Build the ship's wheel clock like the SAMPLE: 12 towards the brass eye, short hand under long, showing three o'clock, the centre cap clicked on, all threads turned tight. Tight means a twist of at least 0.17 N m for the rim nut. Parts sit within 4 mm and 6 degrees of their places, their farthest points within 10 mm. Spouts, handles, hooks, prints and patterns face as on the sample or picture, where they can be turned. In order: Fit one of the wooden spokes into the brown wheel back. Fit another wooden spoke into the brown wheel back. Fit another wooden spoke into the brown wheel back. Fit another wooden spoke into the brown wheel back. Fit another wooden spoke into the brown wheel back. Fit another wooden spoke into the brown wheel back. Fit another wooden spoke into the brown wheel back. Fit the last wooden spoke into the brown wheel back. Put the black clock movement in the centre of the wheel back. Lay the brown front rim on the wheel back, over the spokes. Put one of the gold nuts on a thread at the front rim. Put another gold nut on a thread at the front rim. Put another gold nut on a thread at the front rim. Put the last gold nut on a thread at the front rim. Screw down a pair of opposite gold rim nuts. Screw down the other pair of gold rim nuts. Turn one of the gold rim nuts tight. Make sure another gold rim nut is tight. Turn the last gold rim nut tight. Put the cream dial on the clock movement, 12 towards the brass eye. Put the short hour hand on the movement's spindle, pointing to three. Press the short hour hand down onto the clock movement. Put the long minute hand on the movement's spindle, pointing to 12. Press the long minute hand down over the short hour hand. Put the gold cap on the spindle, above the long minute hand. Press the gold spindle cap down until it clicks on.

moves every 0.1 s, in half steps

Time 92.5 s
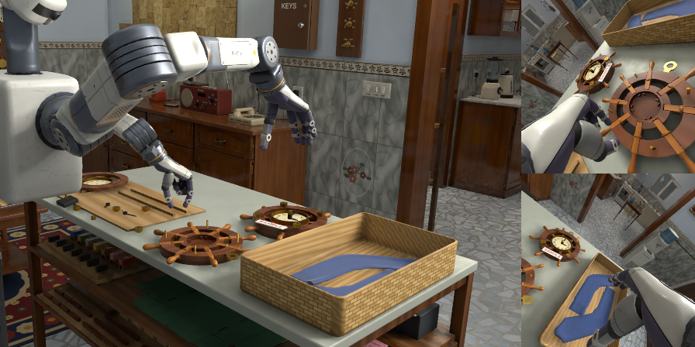C515 R515561565500600500571500570096t515488623i521606624m504606625r487607622l472604602e454513477 L444621636498600500404499473013t516473624i515433626m507457574r490460566l479461560e372566693

L403506573499570504500e344460572
L396506575499576504500e334450559
L401506569499572504500
L407508564501568506500t499501500i500499500e373446521
Re502500501 L414506562501564506500t499513500i500487500e396438508
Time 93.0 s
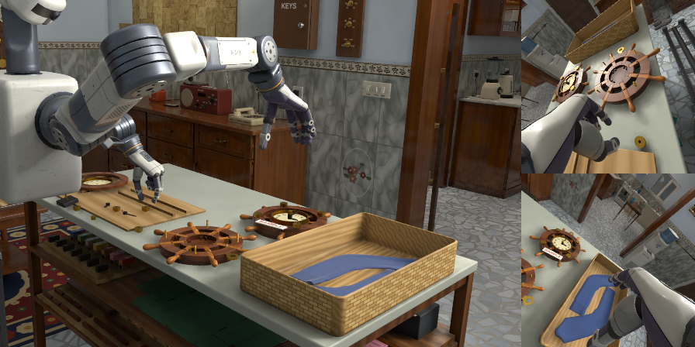C515 R514560565500600500571500570096t515488623i521606624m504606625r487607622l472604602e454514477 L419623653495600503406495533015t515474624i515432626m507457574r490460566l479461560e335555705

L419506563501562506500t500523500i500478500e408448500
L420506561502560504500
L414508562502562504500t500511500
L411508562502566504500
L405506567503572505500
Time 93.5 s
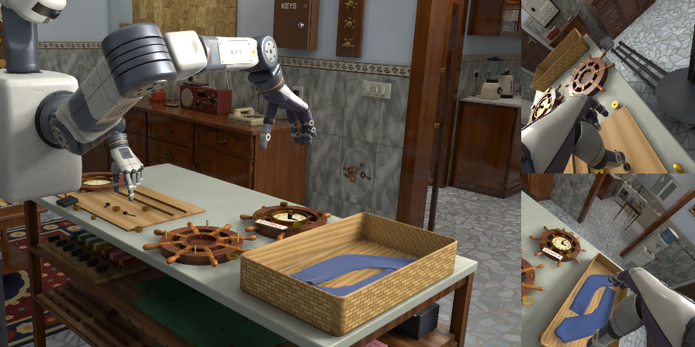C515 R514560565500600500571500570096t515488623i521606624m504606625r487607622l472604602e454513477 L398624668495600507436491577047t515496624i515411626m507457574r490460566l479461560e313549703

L398508572505576504500
L394508574505578504500
L393508575505578504500
L393508575506578505500
L393510575507578503500
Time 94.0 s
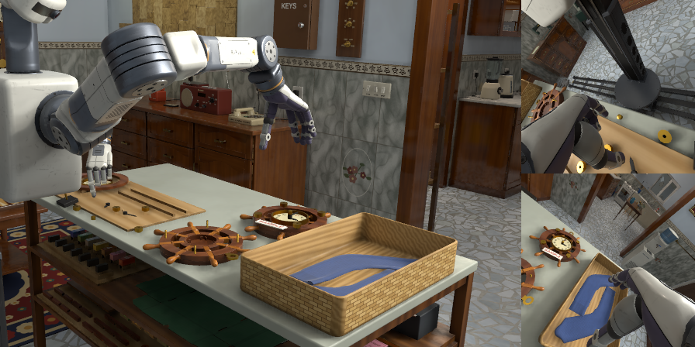C515 R515560565500600500571500570096t515488623i521606624m504606625r487607622l472604602e454513477 L371626686500599513497487599047t515496625i515411626m507457574r490460566l479461560e299552699

L392510577509578502500
L392508577507578501500
L394508577507576501500
L397510574506574502500
L421516557506560502500
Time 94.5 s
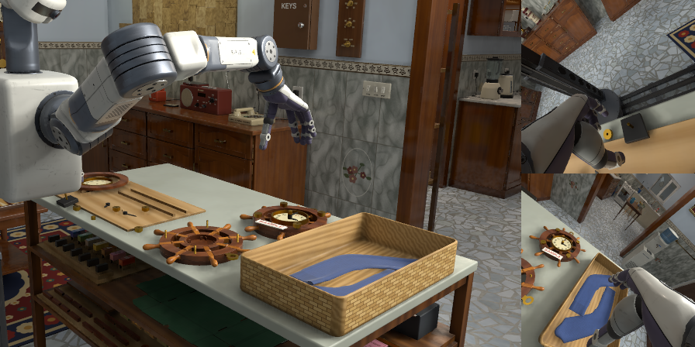C515 R515560565500600500571500570096t515488623i521606624m504606625r487607622l472604602e454513477 L345629703511598514556482581047t515496625i515411626m507457574r490460566l479461560e286552692

L454524535506540502500
L482522516504522501500
hold
hold
hold
L503510500502502501500
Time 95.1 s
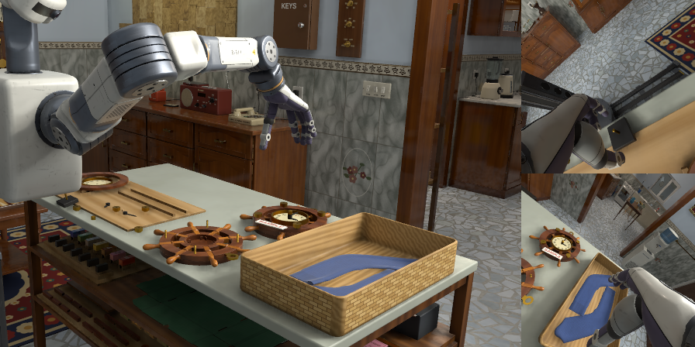C515 R515560565500600500571500570096t515488623i521606624m504606625r487607622l472604602e454513477 L342632706513598514567481572047t515496625i515411626m507457574r490460566l479461560e284553691

L503524500503502500500
L503542500504504498500
L501552498t500496500i500504500
Re499500502 L501546498501502498500e514502508
L500530500501500498500t500496500i500504500
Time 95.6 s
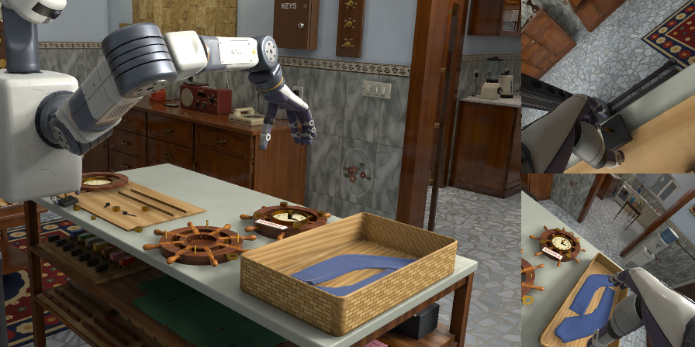C515 R515560565500600500571500570096t515488623i521606624m504606625r487607622l472604602e454513477 L342642706514598516568479570043t515493625i515414626m507457574r490460566l479461560e287554693

L502512501t500496500i500504500
Li500504500
L500500500t500497500i500504500
Lt500497500i500499500
Lt500497500
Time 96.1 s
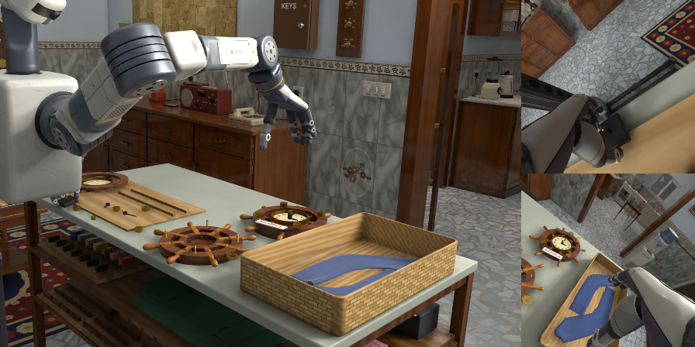C515 R515560565500600500571500570096t515488623i521606624m504606625r487607622l472604602e454513477 L342643706515598517568478570037t515488624i515417626m507457574r490460566l479461560e287554693

Lt500496500
Lt500496500
Lt500496500
Lt500496500
hold
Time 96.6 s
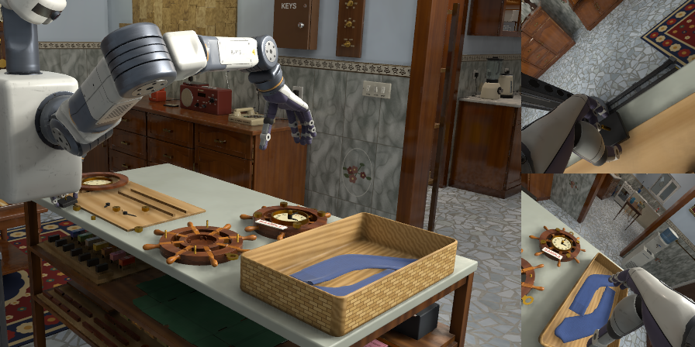C515 R515560565500600500571500570096t515488623i521606624m504606625r487607622l472604602e454513477 L342643706515598517568478570032t515483625i515415626m507457574r490460566l479461560e287554693

Lt500499500i500502500
L500492500t500495499i500508500m500500498r500500499l500499499
L500476500t501489498i501513499m500500497r500500497l501500497
L512452492499494502500t501487498i501514499m500500497l501500497
L532430477499482502500t501485497i501515498m500500497r500500497l501500497
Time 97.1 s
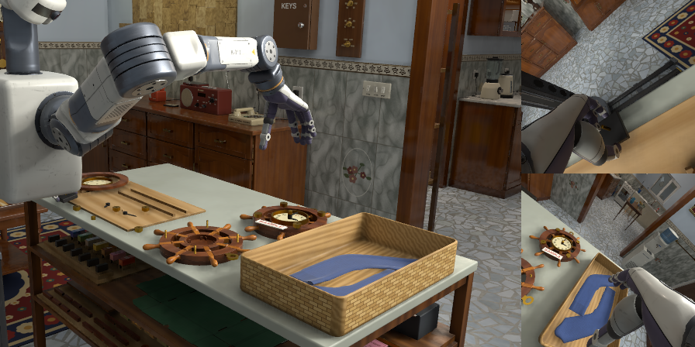C515 R514560565500600500571500570096t515488623i521606624m504606625r487607622l472604602e454513477 L344637705514598516566479572030t515482624i515418626m507457571r490460563l479461557e286553692

L561430457497470503500m500500497r500500497l501500497
L588452435495464503500m500500497r500500497
L606480423495464503500m500500497r500500497l500500498e578494540
L611496420493464502500e591494540
L610500421494464501500m500500497r500499497l500499498e592496533
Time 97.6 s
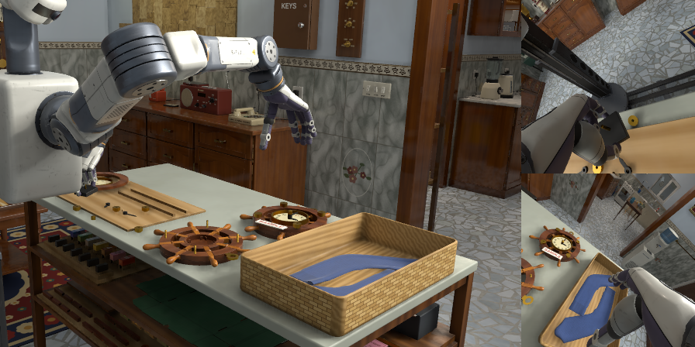C515 R515561565500600500571500570096t515488623i521606624m504606625r487607622l472604602e454513477 L367628689506599516542483589030t515481624i515418625m507457567r491460559l479461554e299551699

L609500419494462501500e595502528
L609500419494462501500m500500497e595504523
L611500420493462499500m500499498r499499499l500499499
L611502420493462499500
L610502421494462498500e596508505
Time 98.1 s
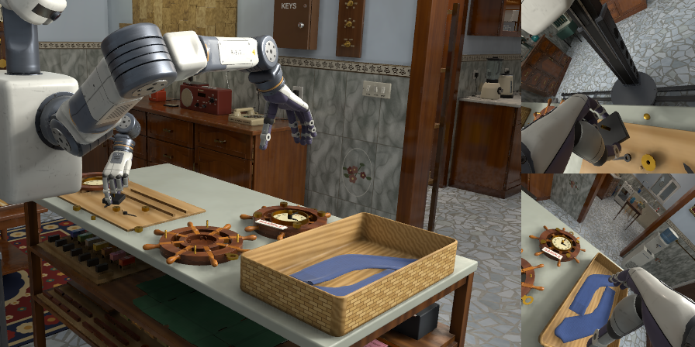C515 R515560565500600500571500570096t515488623i521606624m504606625r487607622l472604602e454513477 L394628669500599512512488599030t515481624i515418625m507456563r490459557l479459552e323553705

L611502420494462498500m500499499r500499499l500499499
L614500420494462498500
L611500420494462498500
L611500420494462498500e596506483
L611500420494462495500e596500477
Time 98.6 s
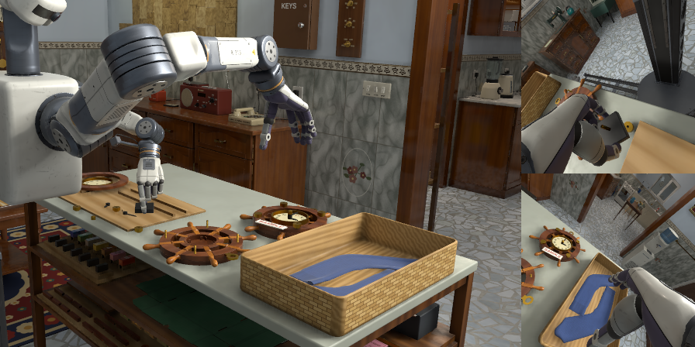C515 R515560565500600500571500570096t515488623i521606624m504606625r487607622l472604602e454514478 L422628650497600507479492598031t515481624i515418625m507455562r490458556l478458551e348555704

L614500420494462495500e595500471
L610502421495462496500e592504466
L610502421495462496500e592502459
L611502420497462495500e597492450
L612502421495462493500e595490443
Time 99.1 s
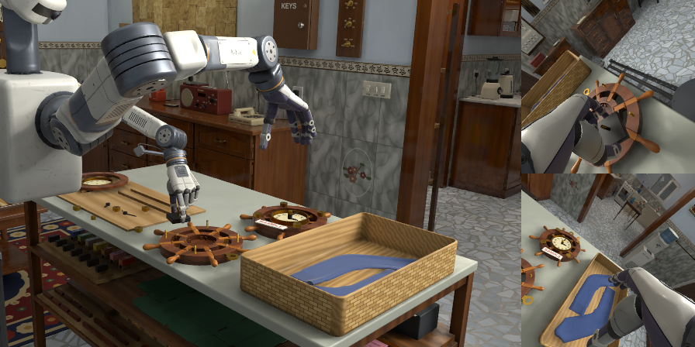C515 R515561565500600500571500570096t515488623i521606624m504606625r487607622l472604602e454513477 L449628630498600502449497586031t515481624i515418625m507455562r490458556l478458551e373555694

L601506429497464495500
L581518444497470495500
L552528465499480494500
L525528484499490494500
L507520498500496497500
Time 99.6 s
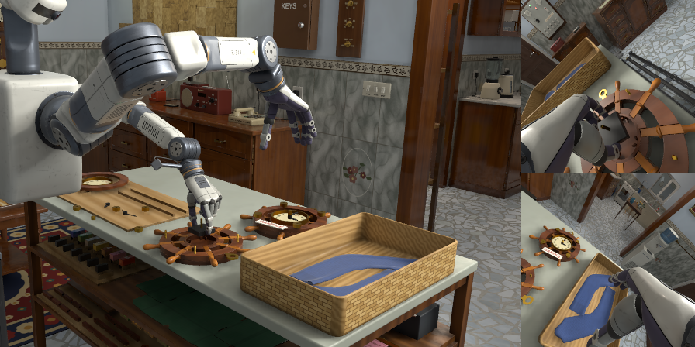C515 R515560565500600500571500570096t515488623i521606624m504606625r487607622l472604602e454513477 L464633619500600500434500575031t515481624i515418625m507455562r490458556l478458551e387555684

L500512503
hold
Lt500486498i502515499r500499500
hold
hold
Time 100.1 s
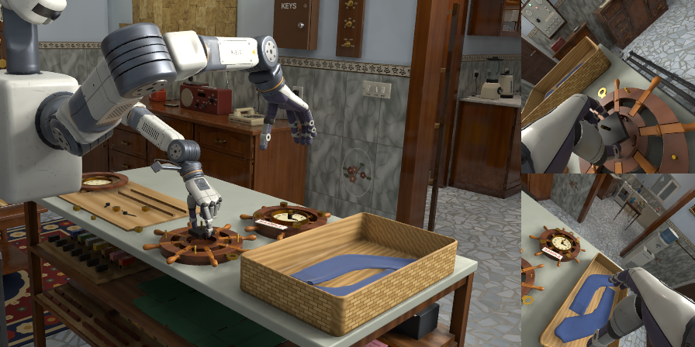C515 R515560565500600500571500570096t515488623i521606624m504606625r487607622l472604602e454513477 L464634620500600500434500575031t514482624i516418626m507455562r490457556l478458551e387556684

L500506503502498501500
L501514506502498504500
L500522503
L500524500e509508492
L500522500502500501500e504504495
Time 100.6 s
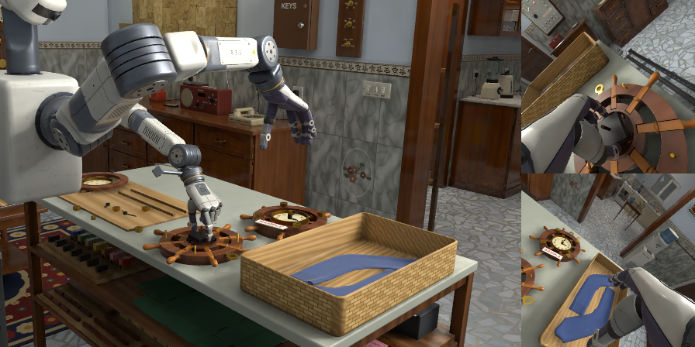C515 R515561565500600500571500570096t515488623i521606624m504606625r487607622l472604602e454513477 L464638620498600501433498574031t514482624i516418626m507455562r490457556l478458551e388558683

L500516500
L500508500
hold
hold
L500504500
Lt502485497i500514498
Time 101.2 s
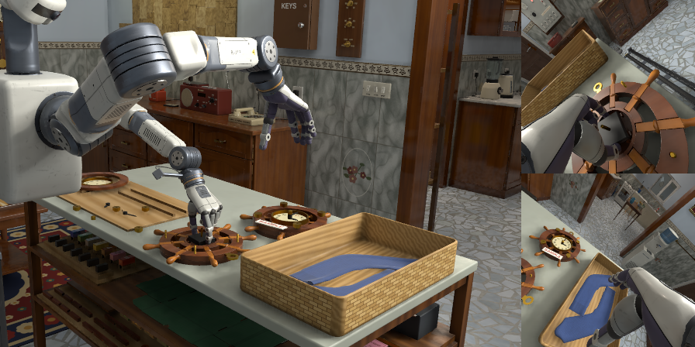C515 R515560565500600500571500570096t515488623i521606624m504606625r487607622l472604602e454513477 L464639620498600501433498574031t514482624i516418626m507455562r490457556l478458551e389559682

L500498500
L498488499
L498486499
L500494500
L500506500
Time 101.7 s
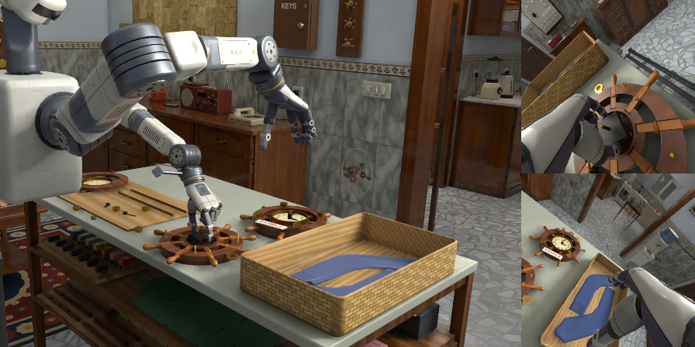C515 R515560565500600500571500570096t515488623i521606624m504606625r487607622l472604602e454513477 L464638620498600501433498574031t515481624i515418625m507455562r490457556l478458551e388558683

L500512500
L500512500
hold
hold
hold
L500506500
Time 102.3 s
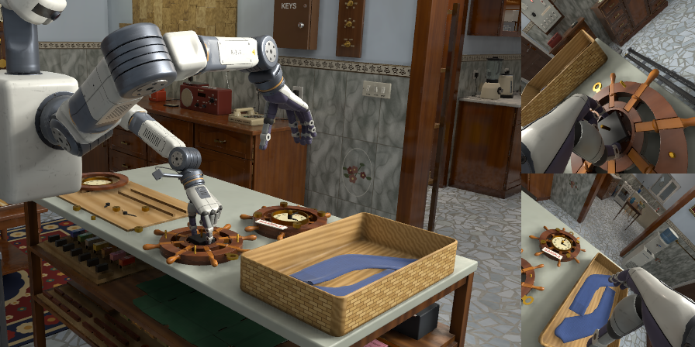C515 R515560565500600500571500570096t515488623i521606624m504606625r487607622l472604602e454513477 L464640620498600501433498574031t515481624i515418625m507455562r490457556l478458551e389559682

L500512500t501490498i501511499
Lt500497500i500504500
L500504500t500501500i500499500
Lt500503500i500497500
Lt500504500i500496500
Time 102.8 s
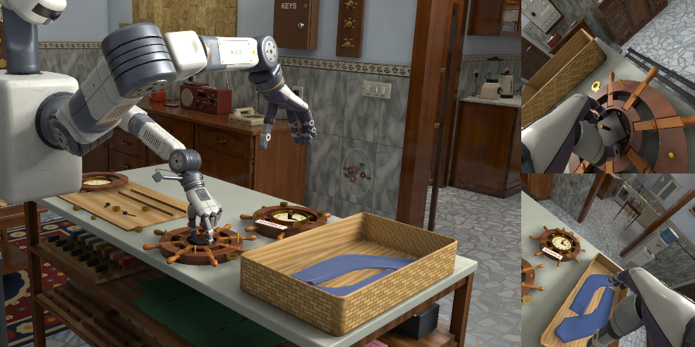C515 R515560565500600500571500570096t515488623i521606624m504606625r487607622l472604602e454513477 L464641620498600501433498574033t515483624i515415625m507455562r490457556l478458551e389560682

Li500497500
Li500497500
Lt500504500i500496500
Lt500505500
Lt500506500i500495500
Lt500507500
hold
Lt500508500i500494499
Lt500509500
L500498500i500493499
L500488500t500510500
L500474500498500499500i500492499
L498452499t501511500i500492499e497466507
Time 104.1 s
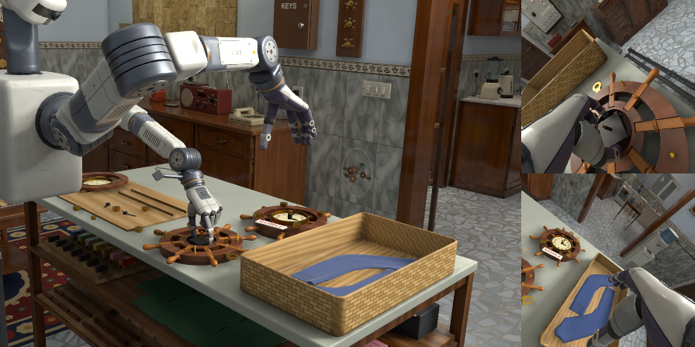C515 R515561565500600500571500570096t515488623i521606624m504606625r487607622l472604602e454513477 L464639620498600501433498574040t514488624i515412625m507455562r490457556l478458551e388559683

L497438500500500497500
L499442502500500497500t500501501i500504501m500501504r500501502l500501503
L500460500t500498501i500508501m500502507r500502506
L500480500498500499500m500502507r500501505l501502506
Lt500498500m500500506r500501503
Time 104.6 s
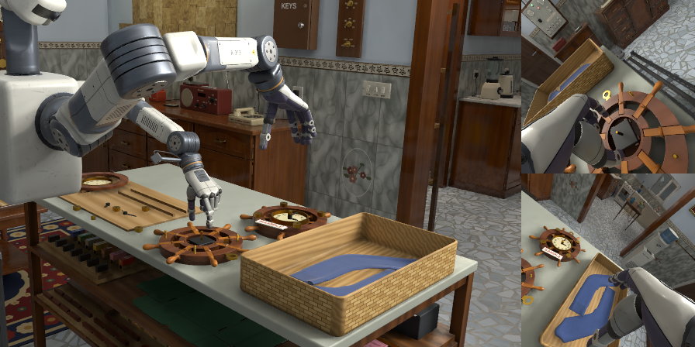C515 R515560565500600500571500570096t515488623i521606624m504606625r487607622l472604602e454514477 L464628620500600500433500575042t515492625i515414625m507457569r490459561l478460555e387552685

L500500500m500500505r500500502l500500503
Li500501500r500500502l500500502
Lr500500502l500500502
Li501499500m500500501
Lt500505501i502494501m499499512
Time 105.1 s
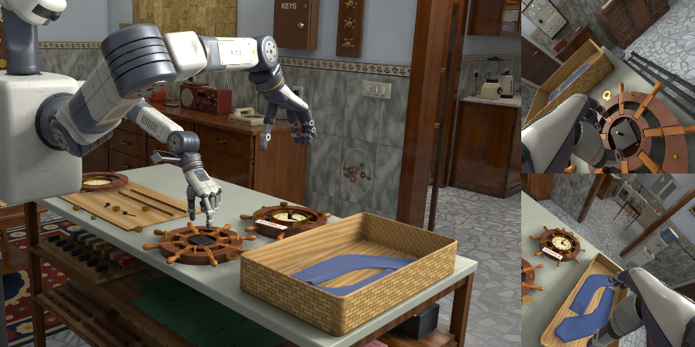C515 R515560565500600500571500570096t515488623i521606624m504606625r487607622l472604602e454514477 L464628620501600500433500574040t515491624i515415625m507457574r490459564l479460559e387552685

Lt500513500i505486500m498490532r500500501
Lt500518499i506485500m499462546
Lt500515498i506486498m501441536r500500502
Lm502456516l500501501
Li502497499m501475501
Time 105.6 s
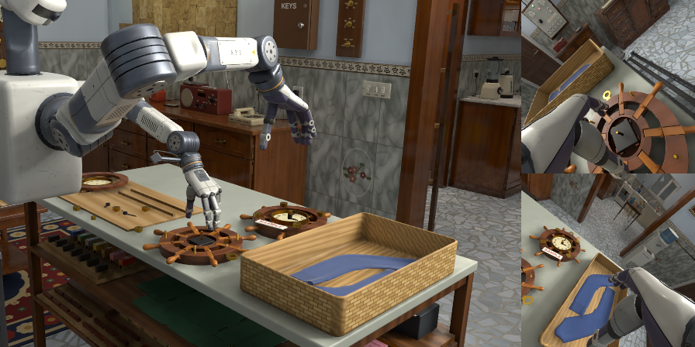C515 R515560565500600500571500570096t515488623i521606624m504606625r487607622l472604602e454514477 L464628620501600500433500574096t515511623i523397625m506402625r490459566l479461560e387552685

Lm500489500
Lt500501500m500493500
Le495510503
Re500498500 Le491534505
Le487558507
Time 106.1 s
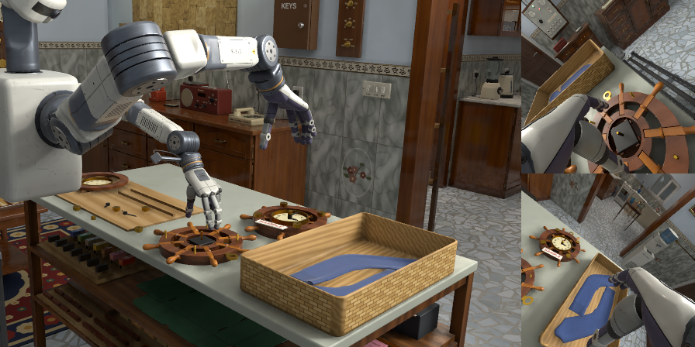C515 R515560565500600500571500570096t515488623i521606624m504606625r487607622l472604602e454513477 L464627620501600500433500574096t515512623i523395625m506393625r490459566l478461560e386554685

Le485566506
Le486562502
Le491548498
hold
hold
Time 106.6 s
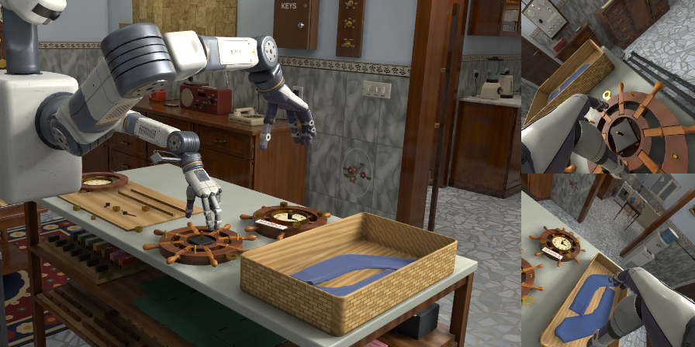C515 R515560565500600500571500570096t515488623i521606624m504606625r487607622l472604602e454513477 L464628620501600500433500574096t515512623i523395625m506393625r490459566l478461560e383567686

hold
L487500513500496500500
L472500529500490500500
L446500554500482500500
L425500573500474500500
L410500592500468500500
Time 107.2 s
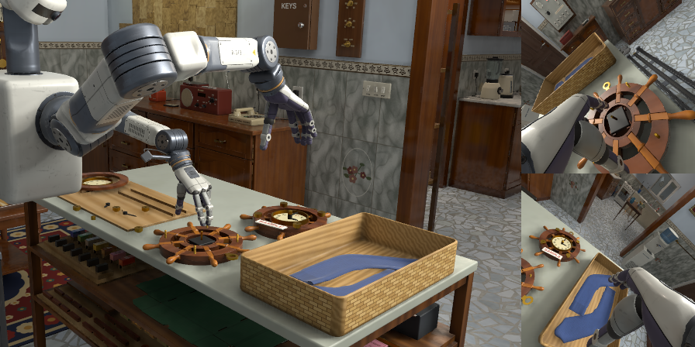C515 R515561565500600500571500570096t515488623i521606624m504606625r487607622l472604602e454513477 L454628629501600500425500566096t515512623i523395625m506393625r490459566l478461560e371566694

L405502596499466502500e373486559
L404502597499466502500e369486548
L405500596500466500500t500493501i500506501m500506500e366488536
L405502596500466500500t500486501i500513501m500512500e363492523
L404502597500464503500t500486501m500512500e361488514
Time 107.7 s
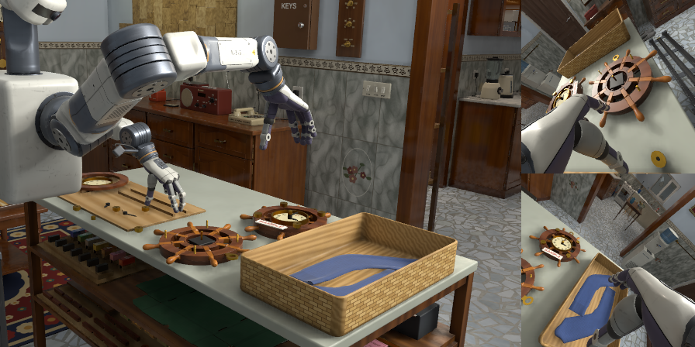C515 R515560565500600500571500570096t515488623i521606624m504606625r487607622l472604602e454513477 L430628653501600500409501541091t515507624i523403627m506400625r490459566l478461560e338563704

L404502597500466503500i500506499m500512500e362486502
L405500596500466500500i501507499m500512500e365486489
L405502596500466500500t500497498i500510499m500512500e368484479
L405500596500466500500t500490499i500510499m500511500e373480470
L404502597500466503500t500488500i500505500m500505500e381478463
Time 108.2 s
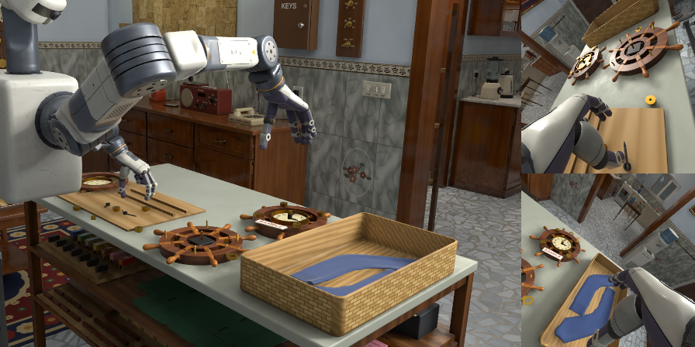C515 R515560565500600500571500570096t515488623i521606624m504606625r487607622l472604602e454513477 L405628677501600500401501512060t515493624i523418625m506419625r490459566l478461560e304559700

L404502597499466502500t500495500i500505500m500504500e387478455
L405500598500466500500t500496500
L405500598500464500500t500497500i500502500m500502500l501500499
L405502596502464501500t501488499i500505500m500506499r500500498l501499498
L405502596502466501500t500497500i500501500m500502500r500501500l500499500
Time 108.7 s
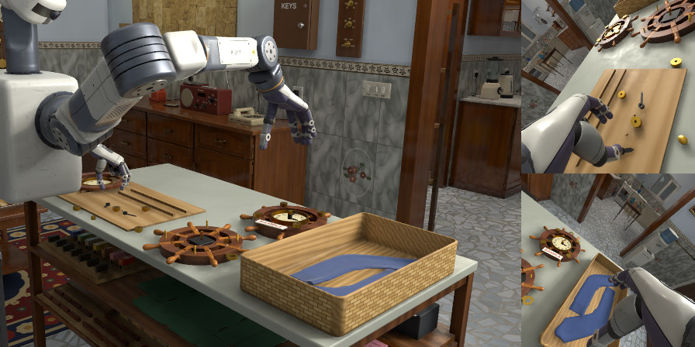C515 R515560565500600500571500570096t515488623i521606624m504606625r487607622l472604602e454513477 L381628701501600500402501482043t515482624i524424625m506424625r490459566l479461559e279554688

L405500596502466501500t500502500i500499500m500498500
L404500597500466500500l500500501
L404502597499466502500
L405502598500466500500e467492468
L405502598500466500500e473496473
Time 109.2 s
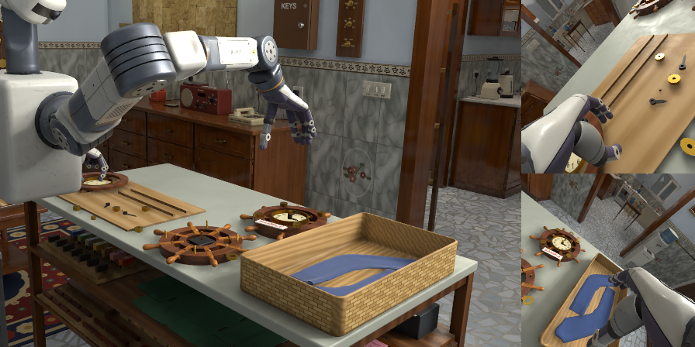C515 R515560565500600500571500570096t515488623i521606624m504606625r487607622l472604602e454513477 L356629724501600500411500454046t515484624i524423625m506423625r490460566l479461560e268550677

L405500596500466500500e478498480
L409500591502466501500e488498486
L417502584502468501500e492500494
L441512560500476500500
L465518536500484500500
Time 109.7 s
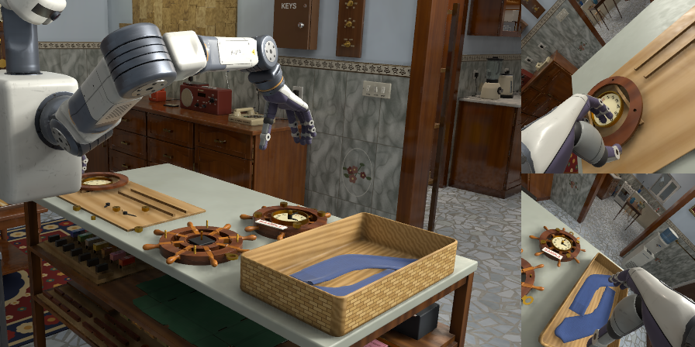C515 R515560565500600500571500570096t515488623i521606624m504606625r487607622l472604602e454513477 L335629745501600500427501432046t515484624i524423625m506423625r490460566l479461560e265550674

L486516514
hold
hold
L501500498
hold
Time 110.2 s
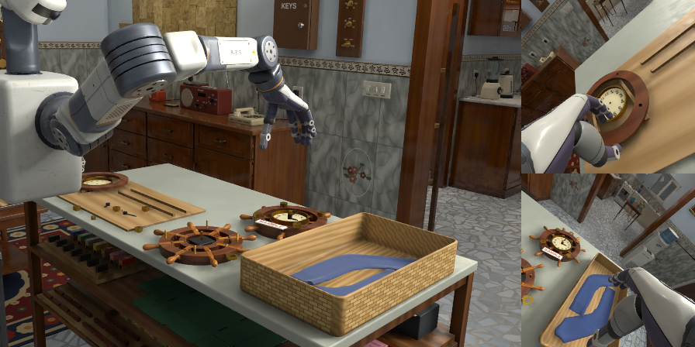C515 R515560565500600500571500570096t515488623i521606624m504606625r487607622l472604602e454513477 L333631747501600500429501430046t515484624i524423625m506423625r490460566l479461560e265550674

L503506500
L504514498
L504528498
L503542500499500502500
L502544501t500495500i500504500m500505500
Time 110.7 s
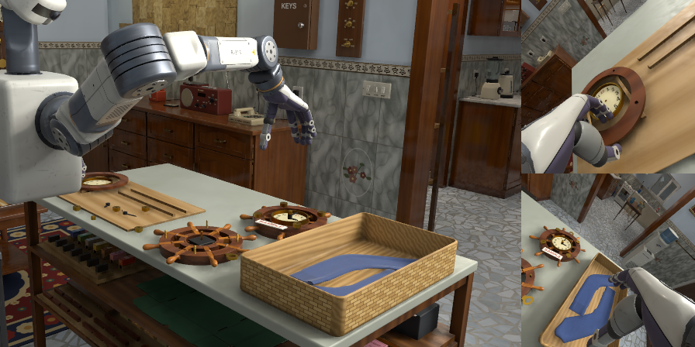C515 R515560565500600500571500570096t515488623i521606624m504606625r487607622l472604602e454513477 L334638747500600500429500430046t515484624i524423625m506423625r490460566l479461560e267551676

L502534501
L500522500t500495500i500504500m500505500
Lt500496500i500504500m500504500
Lt500497500i500504500m500504500
Lt500497500i500504500m500504500
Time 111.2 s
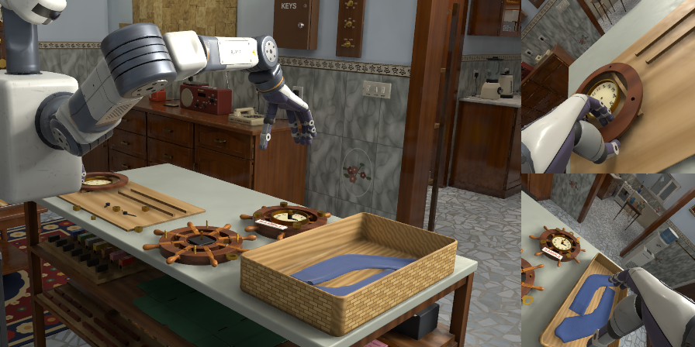C515 R515560565500600500571500570096t515488623i521606624m504606625r487607622l472604602e454513477 L334641747500600500429500430032t515477624i523430625m506431625r490460566l479461560e269552678

Lt500497500i500504500m500504500
Lt500497500i500504500m500504500
Lt500501500i500504500m500499500
Lt501489497i499504499m500505498r500499499l500500499
Lt502475492i499510497m500511495r500500497l500500497
L500498500t503465487i498515495m499516494
L500484500t503467488m499515494r500500497l501500497
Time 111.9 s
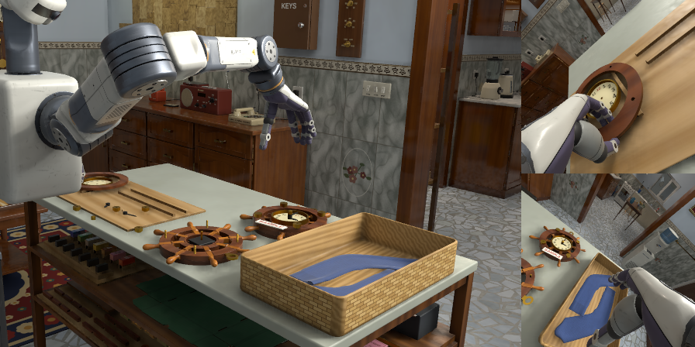C515 R515560565500600500571500570096t515488623i521606624m504606625r487607622l472604602e454513477 L334641747500600500429500430025t516473624i523433625m506434625r490460564l479461558e269552678

L503464497500502500500t503467487i498517494m499517493r500500497
L519440479500514500500r500500497l501499498
L542426457501526498500t503468487r500500497l500500498
L568440432501536498500
L586468415501538498500r500499497l500500498
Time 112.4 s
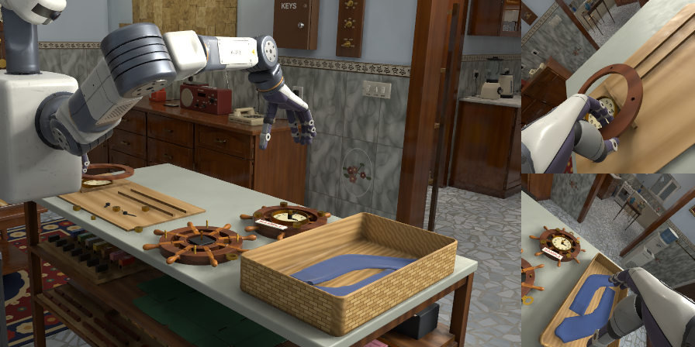C515 R514560565500600500571500570096t515488623i521606624m504606625r487607622l472604602e454513477 L341628740500600500419500441025t515472624i523433625m506433625r491460559l479460554e266550674

L595490407501538498500
L598496407501538498500
L595500404500540500500r499499499l500499498
L596500403500540497500
L596500403500538497500
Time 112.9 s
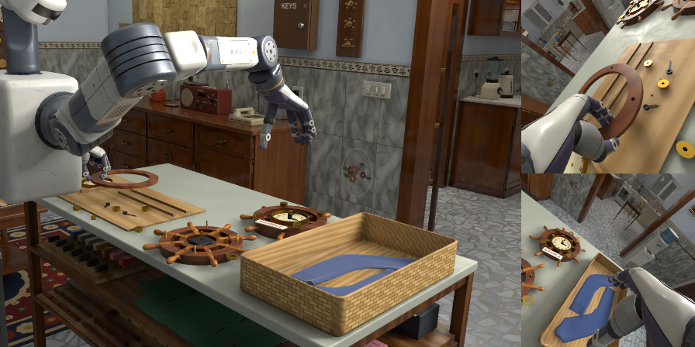C515 R515560565500600500571500570096t515488623i521606624m504606625r487607622l472604602e454513477 L366627717500600501404501471025t515472624i523433625m506433625r490459557l479459551e271551680

L595500404500538497500r500499499l500499499
L597498406498538499500
L598498404500538497500e573516553
L597498406500538497500e581510552
L595498407500540497500
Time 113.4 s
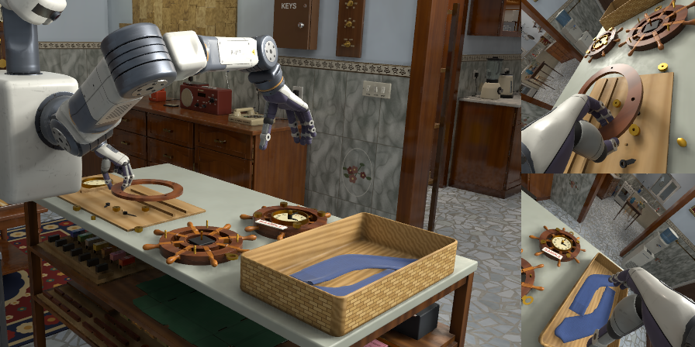C515 R515560565500600500571500570096t515488623i521606624m504606625r487607622l472604602e454513477 L390627693502600501400502504025t515472624i523433625m506433625r490458556l478458551e287556693

L594500406498538499500
L595500404498538499500
L595498404500538497500
L594498406500538497500e622518527
L595498404500538497500e631512519
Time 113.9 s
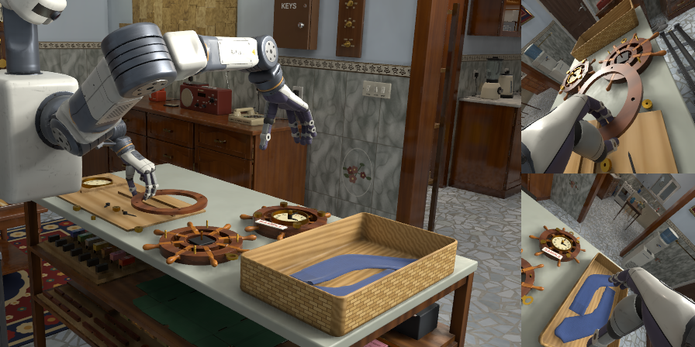C515 R515560565500600500571500570096t515488623i521606624m504606625r487607622l472604602e454513477 L414627670502600499407502537025t515472624i523433625m506433625r490458556l478458551e315561703

L598498404500540497500e640514508
L597500406498538499500e635512498
L595498407498538499500e635514486
L590498411500536497500e628514475
L585500414498534496500e616518468
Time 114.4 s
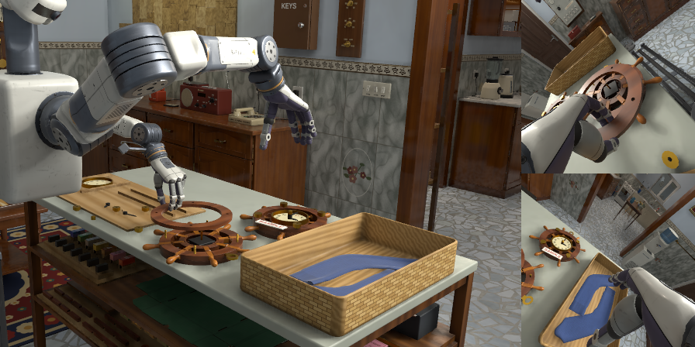C515 R515560565500600500571500570096t515488623i521606624m504606625r487607622l472604602e454513477 L439627647502600498424503565025t515472624i523433625m506433625r490458556l478458551e350564702

L558510441497526497500
L532518467498518499500
L510518490
hold
L499500502
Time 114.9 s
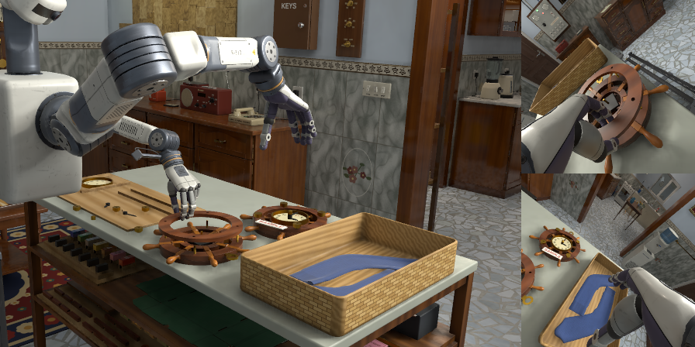C515 R515560565500600500571500570096t515488623i521606624m504606625r487607622l472604602e454513477 L447630639502600498434503575025t515472624i523433625m506433625r490458556l478458551e362567698

hold
L500500500498500499500
L500500500
hold
L500500500497500497500
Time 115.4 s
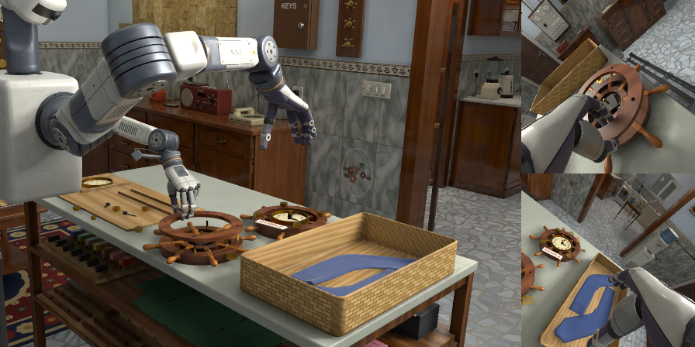C515 R515560565500600500571500570096t515488623i521606624m504606625r487607622l472604602e454513477 L447630638503600497434504575025t515472624i523433625m506433625r490458556l478458551e362568698

L498506499497498495500
L497512500495498493500
L497516500495498493500
L499516502
L500514500
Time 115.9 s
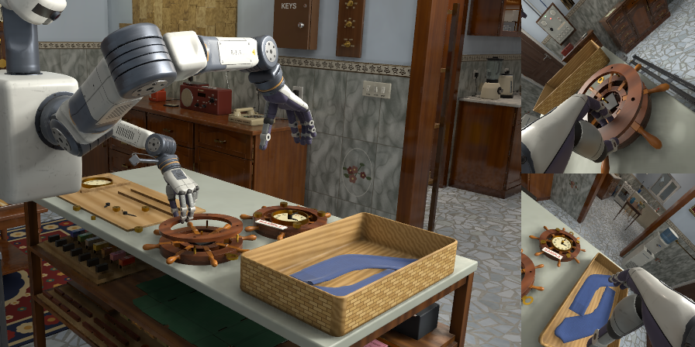C515 R515560565500600500571500570096t515488623i521606624m504606625r487607622l472604602e454513477 L447633638507600494433509574025t515472624i523433625m506433625r490458556l478458551e359571698

L500514500498500499500
L501514498
L500514500
L500514500500500500500
L500514500503500503500
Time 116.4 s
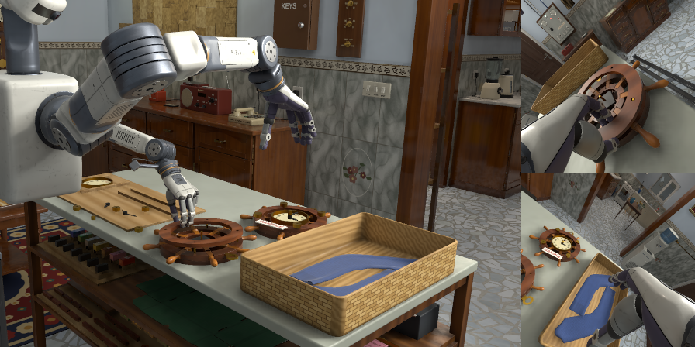C515 R515560565500600500571500570096t515488623i521606624m504606625r487607622l472604602e454513477 L447636638507600494433509574025t515472624i523433625m506433625r490458556l478458551e359573698

L501512498505500504500
L501510498505500504500
L501508498503500503500
L500506500503500503500
L500502500
